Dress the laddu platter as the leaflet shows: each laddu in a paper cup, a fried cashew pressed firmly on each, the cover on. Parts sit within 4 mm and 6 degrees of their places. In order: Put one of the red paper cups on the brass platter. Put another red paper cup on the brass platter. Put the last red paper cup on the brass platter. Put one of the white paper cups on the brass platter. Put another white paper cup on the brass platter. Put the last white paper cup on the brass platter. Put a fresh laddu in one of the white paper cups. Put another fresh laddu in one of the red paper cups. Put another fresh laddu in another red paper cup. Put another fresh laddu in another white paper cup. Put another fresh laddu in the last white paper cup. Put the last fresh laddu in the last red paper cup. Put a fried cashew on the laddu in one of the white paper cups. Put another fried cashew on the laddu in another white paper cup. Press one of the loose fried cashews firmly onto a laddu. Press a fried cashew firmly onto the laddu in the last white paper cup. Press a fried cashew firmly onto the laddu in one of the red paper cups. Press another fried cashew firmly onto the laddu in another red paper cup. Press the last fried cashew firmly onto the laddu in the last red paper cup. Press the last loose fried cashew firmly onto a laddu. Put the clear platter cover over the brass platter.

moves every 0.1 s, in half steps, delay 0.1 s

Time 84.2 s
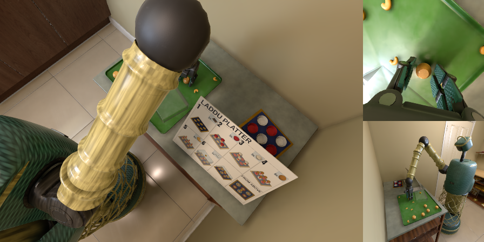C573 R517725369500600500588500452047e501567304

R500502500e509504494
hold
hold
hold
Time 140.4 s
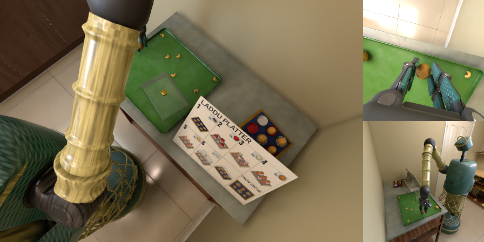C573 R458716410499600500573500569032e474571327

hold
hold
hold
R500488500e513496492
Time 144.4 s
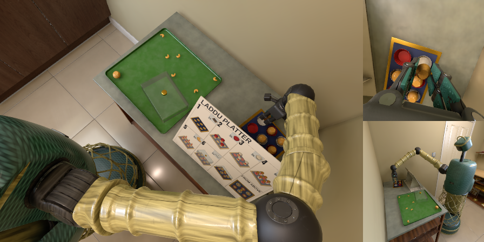C573 R608714317500600500579500561032e550598229

R493502502
R493498502
hold
hold
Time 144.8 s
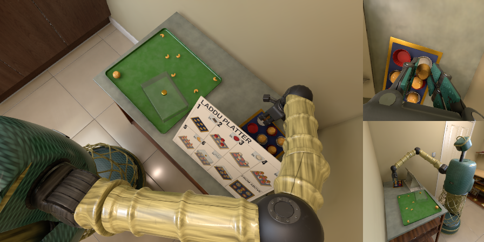C573 R608715317500600500579500561032e550598229

hold
hold
hold
R500512500
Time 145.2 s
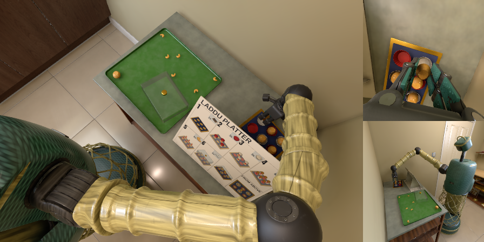C573 R607715318500600500579500561032e550598229

R501524498
R503538500
R500542500e508516513
R497532500e506510512
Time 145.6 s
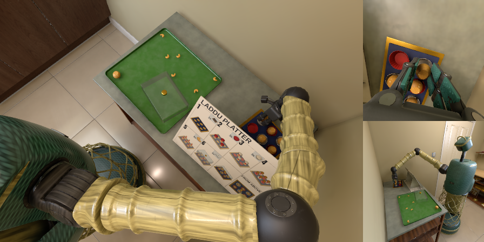C573 R608721318500600500579500561032e551601230

R494520501
R494508501
R494510501
hold
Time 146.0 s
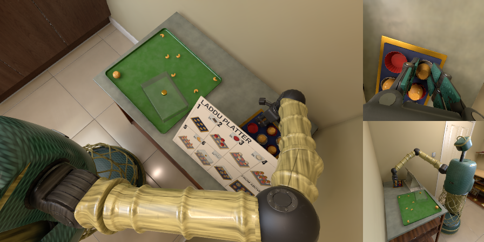C573 R608725317500600500579500561032e552602232

hold
hold
hold
R501508498502500501510
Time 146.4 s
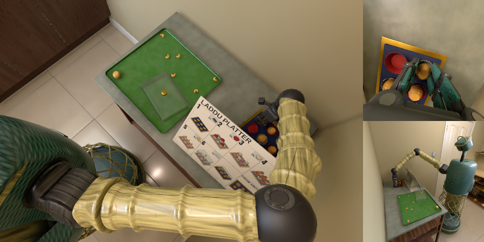C573 R607725318500600500579500561032e552602232

R500508500500500500509
hold
hold
R498502499
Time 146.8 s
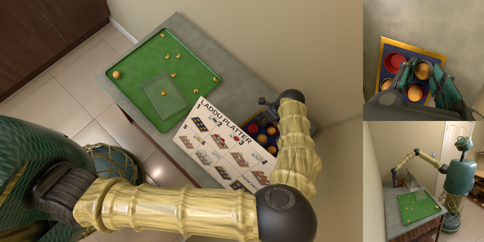C573 R607725318500600500579500561041e552603232

R498492499
R497476500500500500507
R486446505
R469424512e477456488
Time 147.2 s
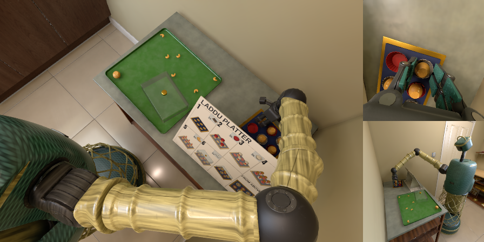C573 R607722318500600500579500561047e552602231

R439426524e471446496
R412440534e470446503
R397458540e473452512
R392470544e476460519
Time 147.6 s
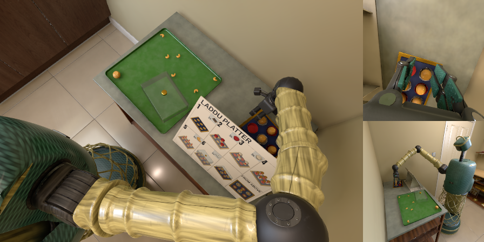C573 R594708323500600500579500561048e546591230

R389482544e479468524
R390490543e481472526
R393498542e482474531
R399502542e480474537
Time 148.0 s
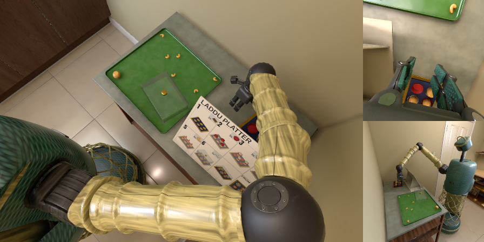C573 R570704332501600500579499561048e539581236

R404504538e477472540
R400504537e475470544
R393498540e472470547
R388498539502500501500e467470550
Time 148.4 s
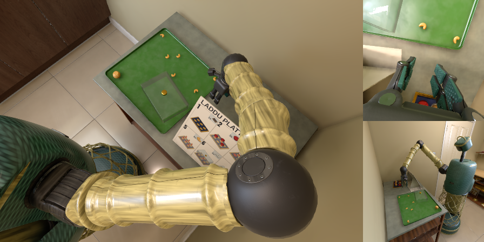C573 R546705341501600499579500561048e532572248

R391498538e466470552
R394500535e465472554
R392500534e462474557
R391498536e458476556
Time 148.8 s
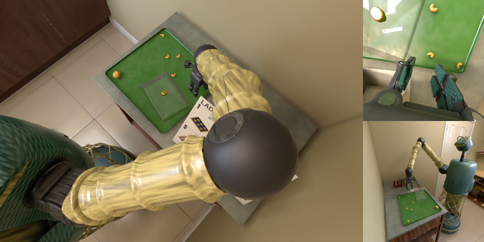C573 R526705348501600500579500561048e526567257

R389496534e454476558
R390500533e453478560
R392500531e451478558
R392500531e448480559
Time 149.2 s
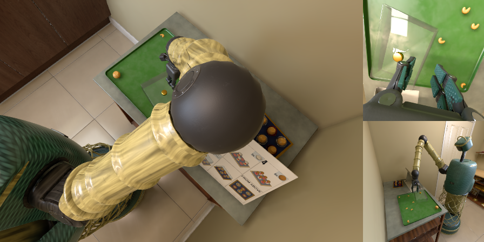C573 R500705356501600500579499561048e512559274

R390498530e444482558
R388498529e442484557
R391498528e441486556
R390500527e438488556
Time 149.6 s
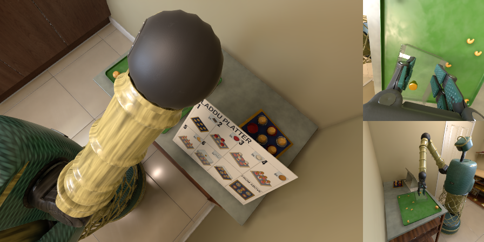C573 R479705361501600500579499561048e502556284

R390500530e436492555
R390502530e435494554
R390506530e431496556
R391510528e431500556
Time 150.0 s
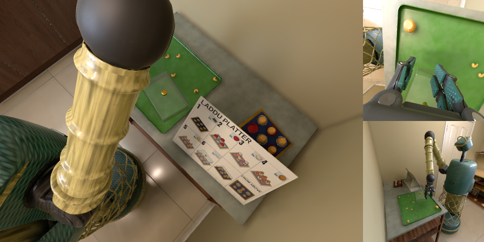C573 R455705367501600500579499561048e487553296

R394518528500500503500e430506557
R401526526
R426536519
R454542515
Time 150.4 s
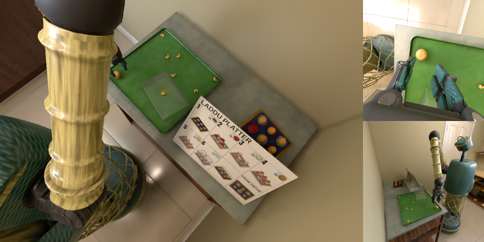C573 R434710372500600500579500561048e470554309

R481536508
R493526502
R500514500
R500508500
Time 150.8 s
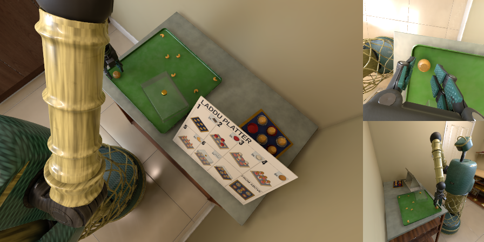C573 R430717373500600500579500561048e465558316

R500504500
hold
hold
hold
R499508502
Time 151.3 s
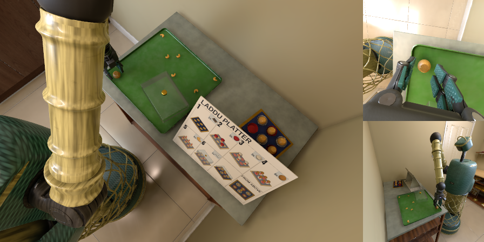C573 R430718373500600500579500561048e465559317

R499516504
R499524504e484510518
R500526503
R498522499
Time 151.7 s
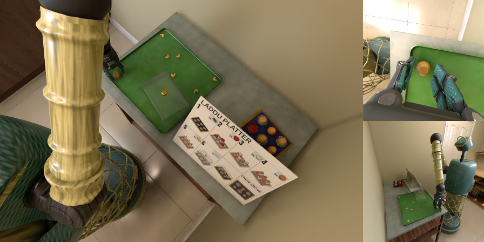C573 R430722374500600500579500561048e463561320

R500516500
R500512500
R500506500
R500502500
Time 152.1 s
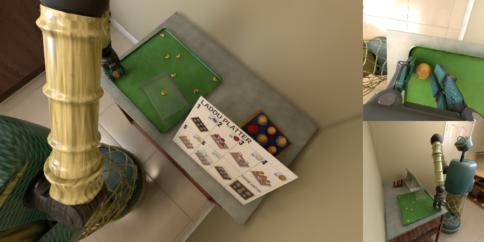C573 R429725374500600500579500561048e461563323

hold
hold
R500500500500500500480
hold
hold
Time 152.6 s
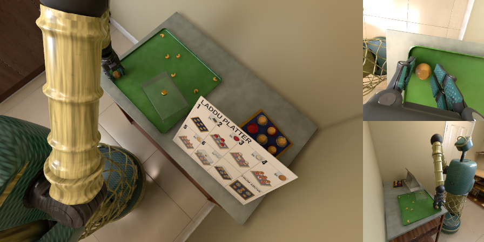C573 R430725374500600500579500561042e461563323

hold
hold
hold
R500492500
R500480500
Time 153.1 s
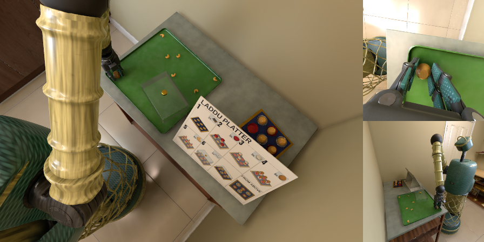C573 R430725374500600500579500561033e461563323

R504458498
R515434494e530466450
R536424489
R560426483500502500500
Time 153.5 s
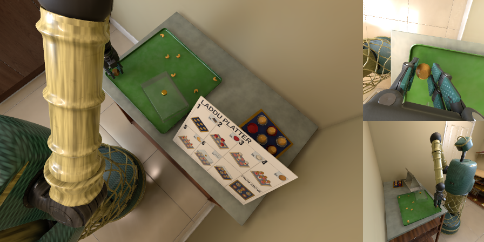C573 R431717374500600500579500561033e465558316

R581442478500508500500
R595458476498516499500e580488427
R602472474498524499500e583500432
R605482474498528499500e568500439
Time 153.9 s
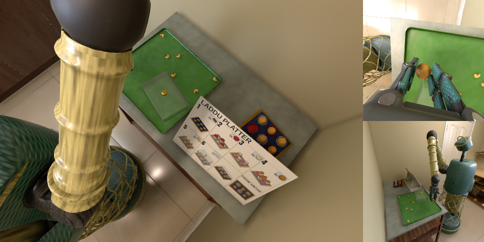C573 R447704369500600501583500556033e481553300

R606492472498532499500e547496448
R606496472498534499500e536496452
R606498472498534499500e532496454
R608500473498532499500e532500457
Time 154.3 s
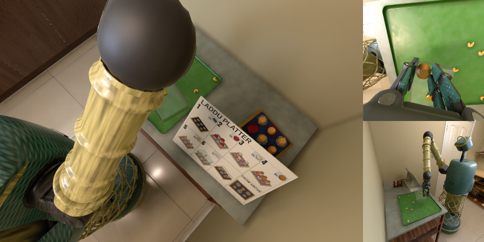C573 R473701363499600500594501533033e496553285

R608502473501532498500e530502460
R606502472500534497500e528502459
R606500469500534497500e526502462
R607500468498534499500e526504462
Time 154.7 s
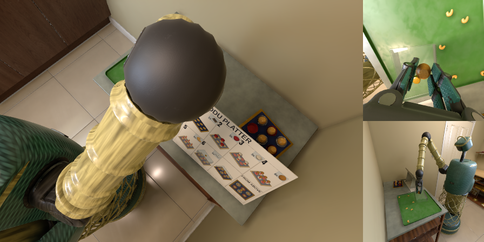C573 R493701358499600500599501513033e502554277

R608500466498534499500e526504462
R605500464500534497500e524506465
R602500461500532497500e521504466
R601500458498532499500e521506466
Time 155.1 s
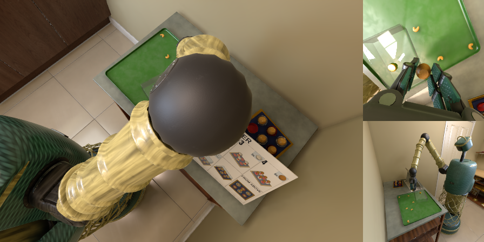C573 R515701350499600500599501488033e509555268

R601500458500534500500e521508466
R604500455500534497500
R600500453500534497500
R597498450498532499500e518508469
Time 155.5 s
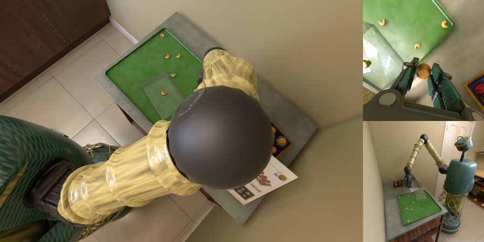C573 R537702341499600500593501464033e515557260

R595498446498532499500e517510470
R595500446498532499500e516510472
R594502445498534499500e518512473
R592500444500534497500e519512474
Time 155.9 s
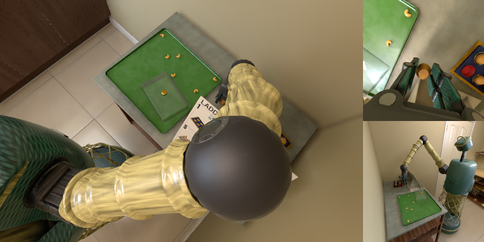C573 R561702328499600500580501440033e521561250

R590504443500532497500e521514476
R593508442500528500500e523520480
R589516444500522500500e527528480
R588524446498514499500e534534478
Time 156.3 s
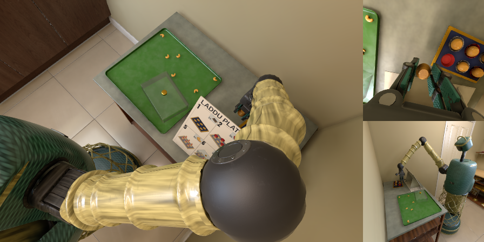C573 R581703316499600501565501424033e526566244

R571534456e536536485
R547540470500502497500e531532496
R522538487e519522504
R505528496e511516508
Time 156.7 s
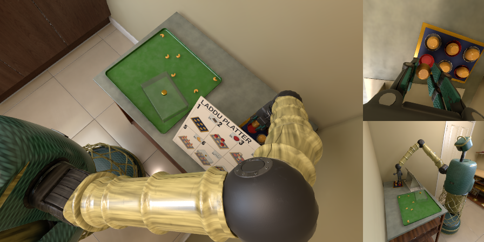C573 R594711308499600500561501421033e533573242

R497516500e507508508
R496506502e504504505
R497502500
hold
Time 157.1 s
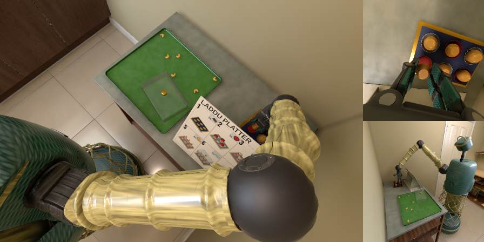C573 R594714308500600500561500421033e534574243

R500500500
hold
hold
hold
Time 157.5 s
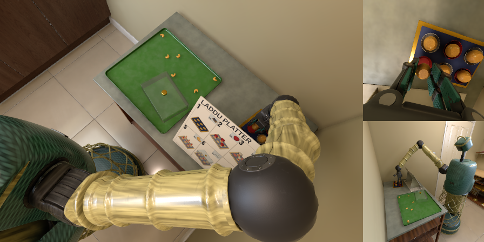C573 R595715308500600500561500421033e534574243

R499510502
R500522500
R502534501
R502540501
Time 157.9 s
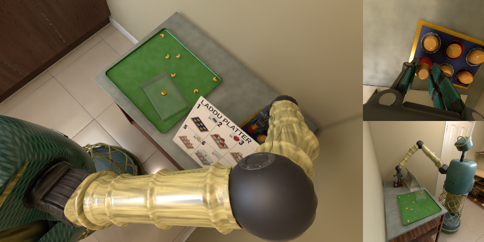C573 R595717308500600500561500421033e535575244

R500534500
R500522500
R500510500
R498508499
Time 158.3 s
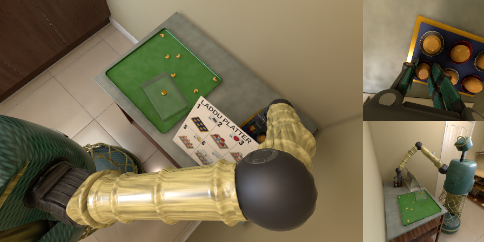C573 R595724308500600500561500421033e538579246

hold
hold
R497506500500500500510
R497506500500500500508
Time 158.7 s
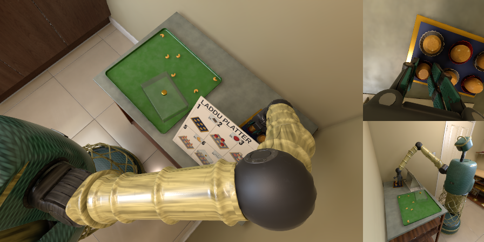C573 R595724308500600500561500421033e538580246

hold
R500504500
R500502500
R500490500e494494501
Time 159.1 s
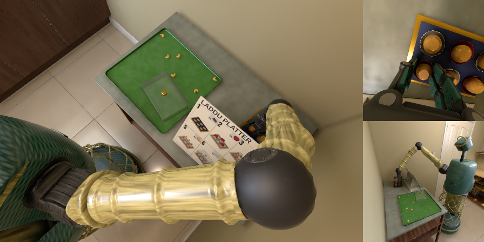C573 R595725308500600500561500421041e538580246

R499474502500500500492e488484496
R491450508500500500493e480472493
R480434520e472464494
R459438544500492500500e468462509
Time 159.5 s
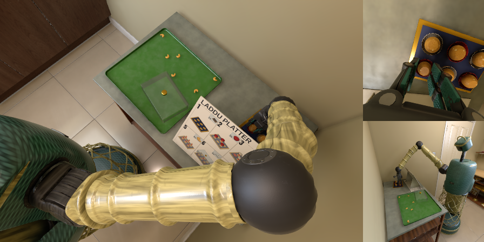C573 R594718309500600500561500421034e536577246

R442452564500482500500e470468523
R440470567500472500500
R446484559500464500500
R452490554500462500500
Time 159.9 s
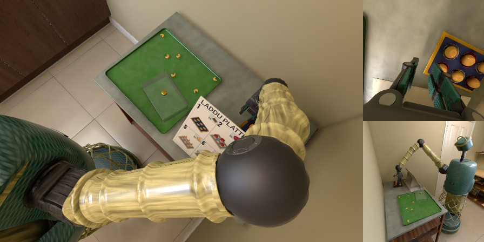C573 R581709323500600500575500434034e530570250

R455492554500462500500e498500519
R451494556500462500500e500502520
R449496554500462500500e501506518
R450498553502462501500e503508520
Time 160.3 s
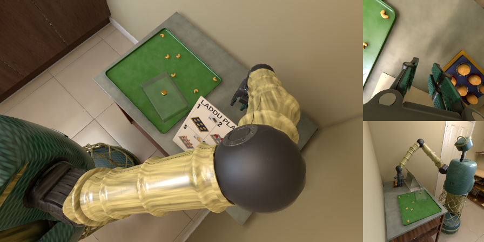C573 R573708333500600500589500455034e529570253

R453498552502462501500
R453498552500462500500
R453500552500462500500
R452498554502464501500
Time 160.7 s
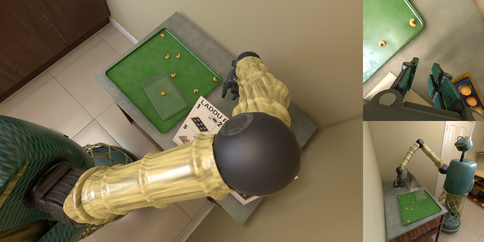C573 R563707345500600500598500482034e530571258

R452498554502464501500e501508528
R452498554500462500500
R450498553500462500500
R450500553500462500500
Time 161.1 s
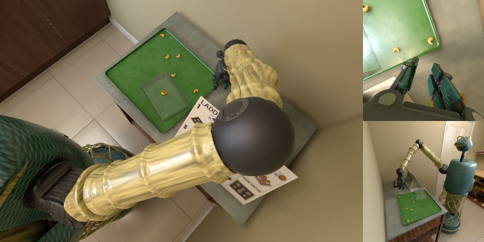C573 R552707356500600500599500510034e530573264

R453500552502462501500
R453500552502462501500e498512533
R453498552500462500500
R452498554501462498500
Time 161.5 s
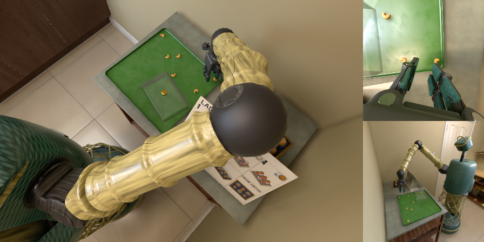C573 R542708367500600500593500538034e530576272

R452498554503462500500
R453500552502464501500
R454502551500464500500
R453502552500462500500e492514541
